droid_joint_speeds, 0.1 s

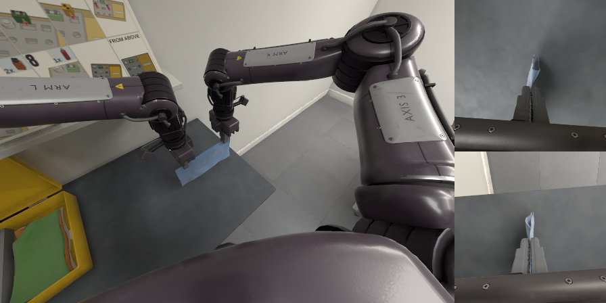R joints 113 23 -117 89 -73 21 38, 530 -115 147, 1 0 -100, -90 -44 -1, 3. L joints 115 19 -113 104 -71 19 109, 450 49 148, 0 0 -100, 90 44 0, 2. Torso joints 655. Base. Head -15 52. Camera 129 -20 599, 59 -16 -79, -26 -97 0

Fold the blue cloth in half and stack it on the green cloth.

[0.35, 0.08, -0.19, 0.39, 0.17, 0.17, 0.34, 0.95, 0.12, 0.06, 0.10, 0.22, -0.06, 0.07, 0.16, 0.95, 0.002, 0.000, 0.000, 0.00, 0.00, 0.00]
